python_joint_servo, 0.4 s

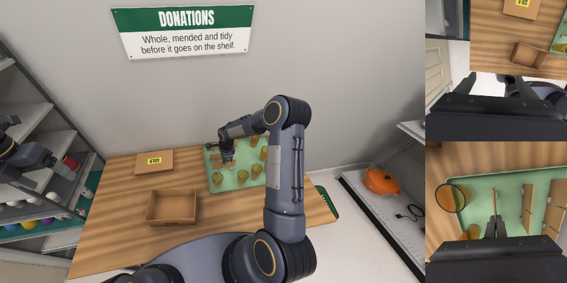R joints 2 48 0 93 -29 43 -65, 511 -213 95, 0 1 -100, 100 -9 0, 2. L joints 3 -2 -6 91 -15 87 -10, 363 344 421, 2 -8 -100, -3 -100 8, 89. Torso joints 587. Base. Head -15 47. Camera 50 -21 800, 65 -18 -74, -26 -96 0
right.servo_j([0.040, 0.833, -0.004, 1.617, -0.514, 0.743, -1.134])
right.gripper.move(0.002)
left.servo_j([0.050, -0.040, -0.096, 1.595, -0.269, 1.521, -0.172])
left.gripper.move(0.089)
torso.move(0.587)
base.move(0.000, 0.000, 0.000)
head.move(-0.266, 0.825)

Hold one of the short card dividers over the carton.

right.servo_j([0.084, 0.674, 0.105, 1.578, -0.350, 0.972, -1.211])
right.gripper.move(0.000)
left.servo_j([0.062, -0.039, -0.126, 1.719, -0.021, 1.370, -0.307])
left.gripper.move(0.030)
